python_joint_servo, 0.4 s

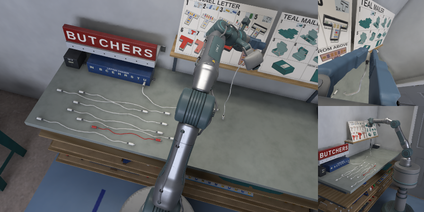R joints 12 28 69 -66 57 -114, 702 -345 512, 33 -85 -40, -85 -45 26, 10. Torso joints 167. Base. Camera -201 45 1255, 57 1 -82, 12 -99 7
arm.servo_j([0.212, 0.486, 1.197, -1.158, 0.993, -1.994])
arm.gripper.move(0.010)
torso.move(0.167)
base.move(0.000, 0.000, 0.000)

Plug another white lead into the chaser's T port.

arm.servo_j([0.131, 0.405, 1.431, -1.254, 0.965, -1.811])
arm.gripper.move(0.000)
